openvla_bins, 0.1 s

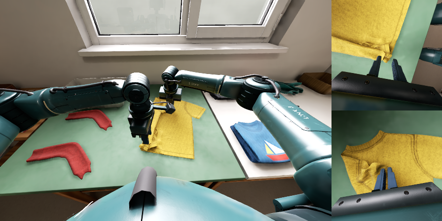R 29 -29 639, 4 57 82, 98 14 -14, 7. L -69 98 416, 1 73 68, -11 68 -73, 31. Base. Head -8 43. Camera 436, 0 -73 -68

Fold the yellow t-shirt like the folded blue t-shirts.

128 128 128 128 128 128 10 128 128 128 128 128 128 71 128 128 128 128 128
